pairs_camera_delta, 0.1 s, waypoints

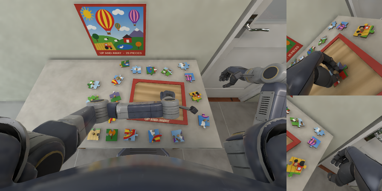R 433 -70 604, 0 47 88, 0 -88 47, 27, tips 15 26 124, 21 68 126, 4 68 125, -12 69 122, -28 70 109. L 145 47 659, 2 46 89, -21 87 -44, 5, tips 15 -36 124, 24 -56 125, 6 -56 125, -10 -41 61, -22 -40 55. Base. Head 0 62. Camera 636, 0 -47 -88

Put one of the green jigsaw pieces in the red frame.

R: position x=-1 y=+0 z=+0 rotation rx=+0.1 ry=+0.1 rz=+0.0 grip=-1 thumb thumb_x=+0 thumb_y=+0 thumb_z=+0 index index_x=+0 index_y=+0 index_z=+0 middle middle_x=+0 middle_y=+0 middle_z=+0 ring ring_x=+0 ring_y=+0 ring_z=+0 little little_x=+0 little_y=+2 little_z=+0 | L: position x=+0 y=+1 z=+1 rotation rx=+0.1 ry=+0.0 rz=+0.0 grip=-5 thumb thumb_x=+0 thumb_y=-2 thumb_z=+0 index index_x=+0 index_y=+2 index_z=-1 middle middle_x=+0 middle_y=+1 middle_z=-1 ring ring_x=+0 ring_y=+1 ring_z=+1 little little_x=+0 little_y=+0 little_z=+0 | base forward=+0 left=+0 turn_left=+0.0 | head pan=+0.1 tilt=-0.4
